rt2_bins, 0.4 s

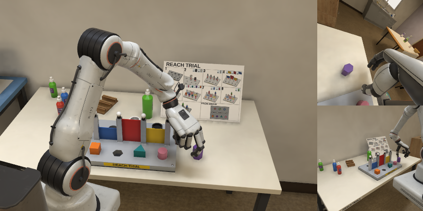R 516 -265 876, 0 0 -100, -42 -91 0, 69, tips 21 21 176, 34 112 177, 8 112 178, -14 57 94, -30 56 85. Base. Camera -462 -430 1736, 80 24 -56, 30 -95 2

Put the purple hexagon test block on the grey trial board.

0 175 99 121 129 126 122 124 128 128 128 128 128 128 128 128 128 128 128 128 128 128 128 128 128 128
